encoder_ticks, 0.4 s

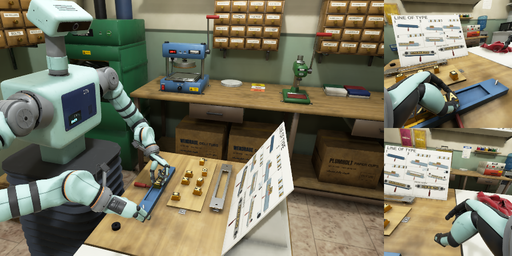R joints 10 75 -25 131 47 -50 109, 423 -246 100, 20 59 -79, 95 -31 0, 22, tips 13 15 105, 13 64 105, 5 37 62. L joints 19 29 -47 124 30 -72 101, 376 -2 34, 2 -64 -76, -100 -2 0, 9, tips 13 -24 104, 13 -55 105, 6 -37 53. Torso joints 293. Base. Camera 705 -784 631, -23 89 -40, 97 25 1
2164,2902,1764,3543,2578,1478,3289,22,13,15,105,13,64,105,5,37,62,2263,2379,1518,3463,2387,1234,3193,9,13,-24,104,13,-55,105,6,-37,53,293,0,0,2048

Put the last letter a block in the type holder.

2165,2901,1764,3542,2578,1478,3289,22,13,15,105,13,63,105,5,36,62,2261,2382,1519,3463,2387,1238,3191,10,13,-23,104,13,-56,105,6,-37,53,293,0,0,2048
